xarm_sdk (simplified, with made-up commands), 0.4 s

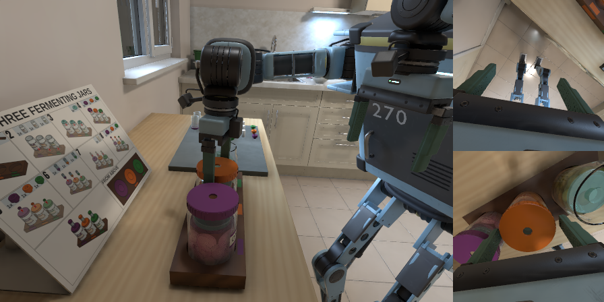R 553 -88 142, 1 1 -100, -61 -79 -1, 103. L 336 107 245, 0 0 -100, 0 -100 0, 110. Base. Camera 725 355 396, -36 -84 -41, -93 37 5
right.set_servo_cartesian([553.0, -87.5, 142.5, -179.4, -0.1, -37.8])
right.set_gripper_position(798)
left.set_servo_cartesian([335.9, 106.5, 245.0, 179.8, -0.3, -0.2])
left.set_gripper_position(850)
base.move(0.0, 0.0, 0.0)

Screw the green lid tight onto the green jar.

right.set_servo_cartesian([550.9, -93.1, 182.5, -179.3, -0.1, -33.8])
left.set_servo_cartesian([336.1, 106.7, 244.2, 179.8, -0.2, -0.2])
